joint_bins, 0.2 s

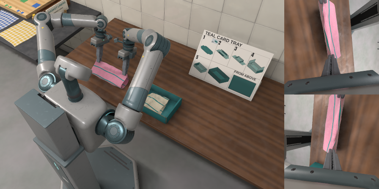R joints 125 -4 -123 87 -30 71 150, 478 100 88, -32 -1 -95, 95 5 -32, 2. L joints 117 54 -113 111 120 -95 -34, 468 315 87, -32 -2 -95, -95 -5 32, 2. Torso joints 509. Base. Camera -333 -737 1257, 48 42 -77, 62 -78 -4

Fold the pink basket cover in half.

112 125 128 104 131 148 118 10 117 117 125 105 135 120 116 2 127 128 128 128
